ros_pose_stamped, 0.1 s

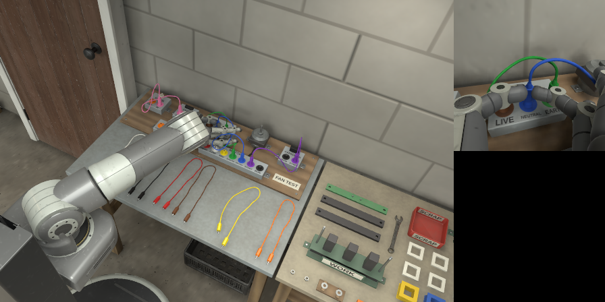R 826 -59 76, 94 -24 -25, -25 -97 0, 5, tips 0 -15 159, 30 103 172, 0 13 161, -30 102 173. Base. Camera -219 -559 1289, 59 25 -77, 46 -89 6
pose: {position: {x: 0.8260, y: -0.0593, z: 0.0759}, orientation: {x: 0.786, y: -0.098, z: 0.605, w: 0.078}}
gripper: {position: 0.0047}
thumb: {thumb_x: 0.0000, thumb_y: -0.0151, thumb_z: 0.1591}
index: {index_x: 0.0303, index_y: 0.1028, index_z: 0.1725}
middle: {middle_x: 0.0000, middle_y: 0.0129, middle_z: 0.1613}
ring: {ring_x: -0.0303, ring_y: 0.1017, ring_z: 0.1726}
base: {forward: 0.0000, left: 0.0000, turn_left: 0.000}

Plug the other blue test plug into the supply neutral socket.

pose: {position: {x: 0.8255, y: -0.0588, z: 0.0757}, orientation: {x: 0.787, y: -0.099, z: 0.604, w: 0.077}}
gripper: {position: 0.0178}
thumb: {thumb_x: 0.0000, thumb_y: -0.0227, thumb_z: 0.1584}
index: {index_x: 0.0303, index_y: 0.1210, index_z: 0.1605}
middle: {middle_x: 0.0000, middle_y: 0.0206, middle_z: 0.1601}
ring: {ring_x: -0.0303, ring_y: 0.1200, ring_z: 0.1603}
